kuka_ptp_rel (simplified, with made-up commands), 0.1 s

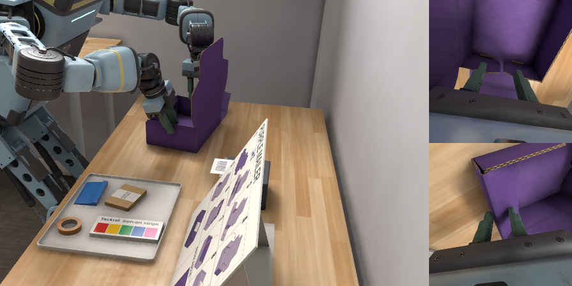R joints 113 53 -98 120 68 -60 81, 495 -173 74, 32 27 -91, 9 94 32, 31. L joints 111 19 -89 87 -97 88 -30, 531 55 80, 1 0 -100, -99 15 -1, 53. Torso joints 386. Base. Camera 815 -1403 656, -14 88 -45, 98 18 4

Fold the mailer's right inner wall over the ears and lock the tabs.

R: PTP_REL {A1 -0.09, A2 -2.56, A3 -1.23, A4 1.15, A5 -5.89, A6 -4.93, A7 4.57}
R: GRIP(26.4)
L: PTP_REL {A1 0.26, A2 0.16, A3 0.19, A4 0.47, A5 0.15, A6 0.24, A7 0.31}
L: GRIP(59.8)
